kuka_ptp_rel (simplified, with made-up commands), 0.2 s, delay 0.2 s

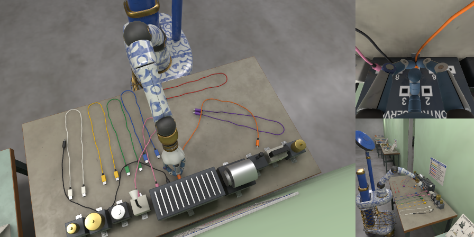R joints 34 34 30 95 -22 24 -55, 674 -98 46, 55 1 -84, 41 87 28, 11, tips 0 -7 143, 11 7 146, 18 -10 95. Torso joints 402. Base. Camera 858 -187 1086, -37 15 -92, 33 94 2

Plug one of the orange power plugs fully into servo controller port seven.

GRIP(9.0)
SET_thumb({thumb_x 0.0, thumb_y 1.4, thumb_z -2.0})
SET_index({index_x -3.1, index_y -2.5, index_z -5.9})
